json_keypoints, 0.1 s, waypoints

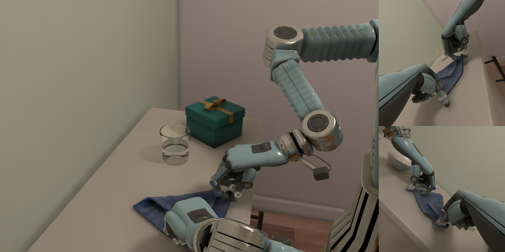R 384 274 39, 11 5 -99, 92 38 12, 0, tips 18 76 127, 18 93 127, 7 70 78, -10 64 58, -22 62 51. L 407 407 18, 9 -8 -99, -74 66 -12, 14, tips 17 -61 127, 16 -114 127, 7 -70 81, -9 -63 71, -20 -61 62. Camera 204 830 513, 40 -79 -46, -89 -45 0
{"right": {"points": [370.8, 268.2, 158.4, 375.3, 270.0, 38.1, 393.6, 277.6, 40.6], "thumb": [17.7, 76.1, 126.8], "index": [18.2, 92.8, 126.6], "middle": [6.6, 70.3, 78.3], "ring": [-9.9, 64.1, 57.8], "little": [-22.0, 62.4, 51.1]}, "left": {"points": [395.7, 416.9, 136.6, 394.2, 418.5, 15.4, 419.5, 396.0, 19.6], "thumb": [17.1, -61.4, 127.2], "index": [16.3, -114.3, 127.2], "middle": [6.7, -69.7, 81.3], "ring": [-9.1, -63.2, 71.2], "little": [-20.3, -60.8, 62.4]}}

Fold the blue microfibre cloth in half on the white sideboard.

{"right": {"points": [370.3, 268.2, 156.0, 373.6, 269.7, 35.6, 392.3, 277.3, 38.0], "thumb": [17.4, 93.3, 119.7], "index": [22.0, 73.9, 119.4], "middle": [7.6, 68.8, 75.6], "ring": [-10.2, 64.6, 57.7], "little": [-21.2, 62.3, 51.7]}, "left": {"points": [396.0, 416.8, 135.5, 397.3, 416.2, 14.8, 417.2, 398.4, 18.1], "thumb": [16.1, -66.1, 126.3], "index": [16.3, -109.3, 127.2], "middle": [6.9, -68.7, 81.9], "ring": [-9.3, -63.5, 70.9], "little": [-19.7, -60.7, 62.2]}}
